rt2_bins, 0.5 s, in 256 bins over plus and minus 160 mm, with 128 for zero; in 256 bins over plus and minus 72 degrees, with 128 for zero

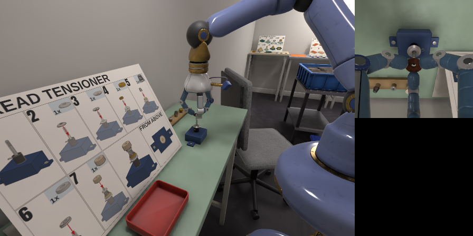R 460 -127 92, -1 0 -100, 74 67 0, 19, tips 0 -18 132, 15 8 132, -15 8 132. Base. Camera 438 436 357, 14 -89 -44, -99 -15 -1

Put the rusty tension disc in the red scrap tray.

0 127 155 142 126 123 128 247 128 128 128 128 128 128 128 128 128 128 128 128
